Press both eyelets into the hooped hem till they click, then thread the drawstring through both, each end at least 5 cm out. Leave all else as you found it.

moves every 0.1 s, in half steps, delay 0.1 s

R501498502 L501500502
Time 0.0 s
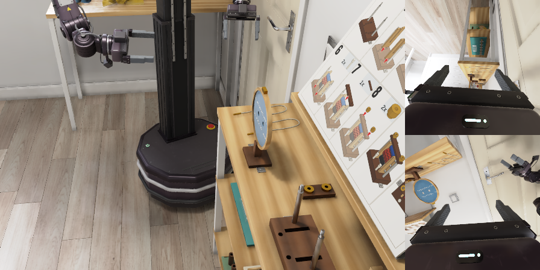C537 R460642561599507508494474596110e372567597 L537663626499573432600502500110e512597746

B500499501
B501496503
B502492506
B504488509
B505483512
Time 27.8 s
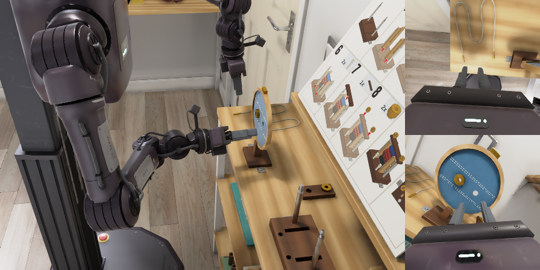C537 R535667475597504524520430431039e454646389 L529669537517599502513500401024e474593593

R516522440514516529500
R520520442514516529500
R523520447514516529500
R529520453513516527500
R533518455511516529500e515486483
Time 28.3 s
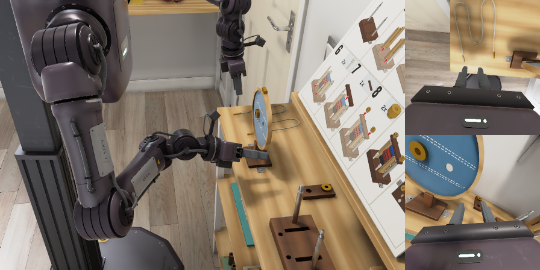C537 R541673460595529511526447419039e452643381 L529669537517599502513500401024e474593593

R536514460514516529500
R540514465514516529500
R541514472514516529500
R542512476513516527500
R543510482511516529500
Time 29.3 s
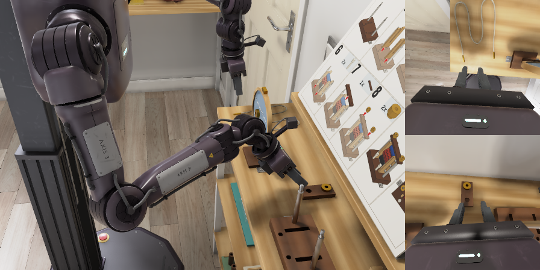C537 R566681446567574497516482403039e457647393 L529669537517599502513500401024e474593593

R547506510513518527500
R546506513513518527500
R544504513512516526500
R539502513511516524500
R528502511507512519500
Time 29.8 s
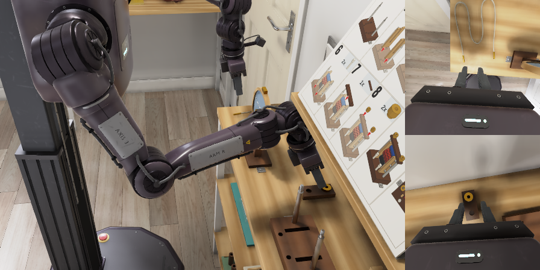C537 R579683449544590497502495400039e471645416 L529669537517599502513500401024e474593593

R517498508505506511500
R507498503503504505500
hold
R498498497
hold
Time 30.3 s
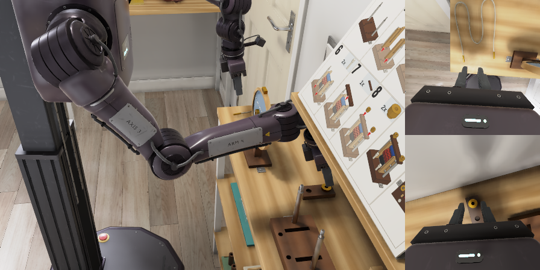C537 R584684451534594498495500400039e479640423 L529669537517599502513500401024e474593593

hold
R499506498
R499514498499498498500
R501522497
R501528497
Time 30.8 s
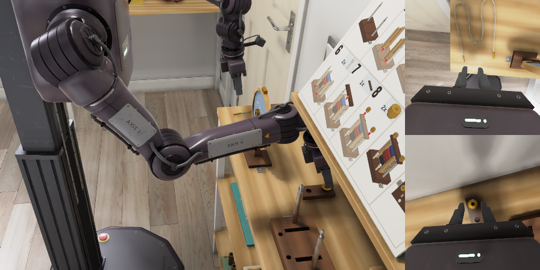C537 R584686451535594498496499400039e479640423 L529669537517599502513500401024e474593593

R503524498502500499500
R503518498
R502512499
R499506498
R499500498
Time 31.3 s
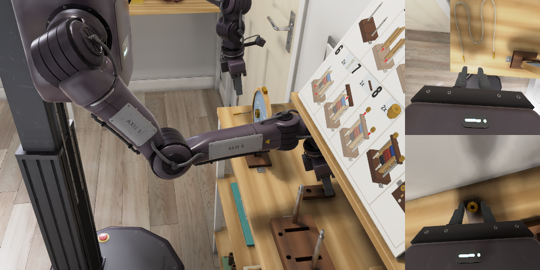C537 R585692451535594499496500400039e479640424 L529669537517599502513500401024e474593593

hold
R498500497500500500461
hold
hold
hold
hold
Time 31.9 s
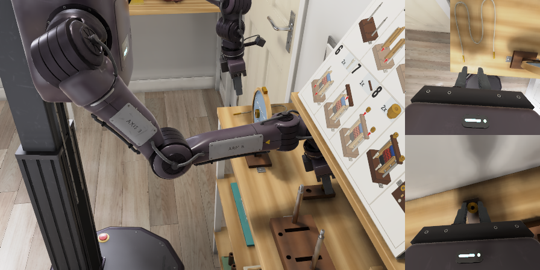C537 R585693451535594498496500400025e480640424 L529669537517599502513500401024e474593593

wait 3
R497492499
R497484499
R492474495500498496500
R484470494496494490500
R472472489494490483500
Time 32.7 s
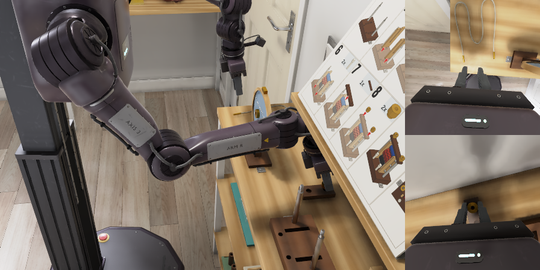C537 R584689451537593498498499400024e479641423 L529669537517599502513500401024e474593593

R463476483491486478500
R456480483490484473500
R453482485489482471500
R452484488489482471500
R454484491489482471500
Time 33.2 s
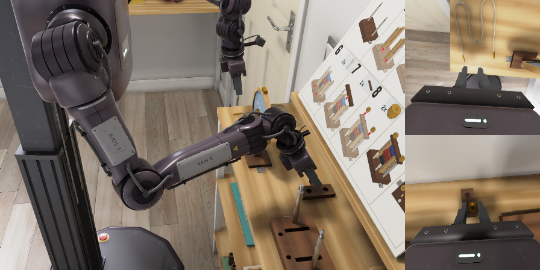C537 R573683447558581497511488401024e464648408 L529669537517599502513500401024e474593593

R452484495489482471500
R450484499489482471500
R449484502488484470500e495466418
R448486504488484470500e504466431
R448486507487484473500
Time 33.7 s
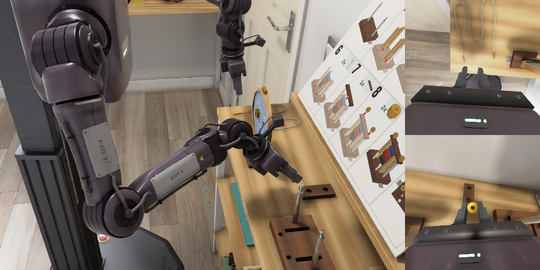C537 R560678447579562500522473406024e456643384 L529669537517599502513500401024e474593593

R449484513487484473500
R451482517486484471500
R452482518485484469500
R454482524486484471500
R456482528486484471500
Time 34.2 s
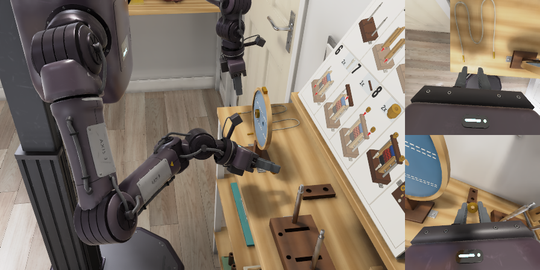C537 R546674452592539508527455415024e455639376 L529669537517599502513500401024e474593593

R461480532488486470500
R465480534488486470500
R469480536486484471500
R474478538486484471500
R479478542488484470500e512506516
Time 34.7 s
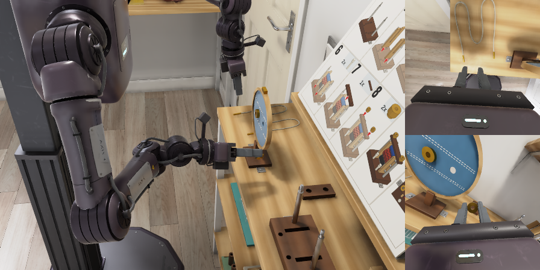C537 R537669461597514519523437426024e452642379 L529669537517599502513500401024e474593593

R486478545486484471500
R490476547486484471500
R492476548488484470500
R494478546487484473500
R496480543488486474500
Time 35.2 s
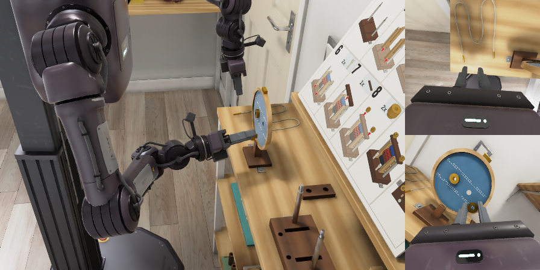C537 R534663474594490533514423438024e455643384 L529669537517599502513500401024e474593593

R499484532492488479500
R497490521494492487500
R498494508
hold
hold
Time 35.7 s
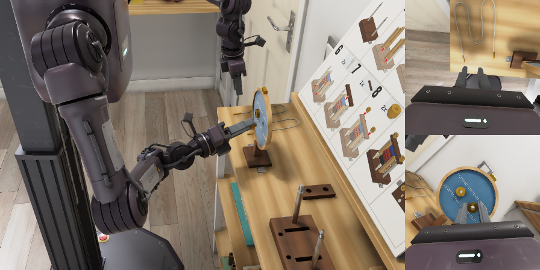C537 R534660481589480541507418443024e458644387 L529669537517599502513500401024e474593593

R503498498
R509500499
R514500500
R517498501
R516498499
R513500499
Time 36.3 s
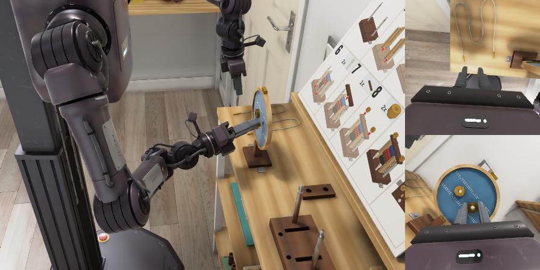C537 R537660481589480541507418443024e460644388 L529669537517599502513500401024e474593593

R512498500e514496503
R509498499
R506498498
R503498498
R503498498
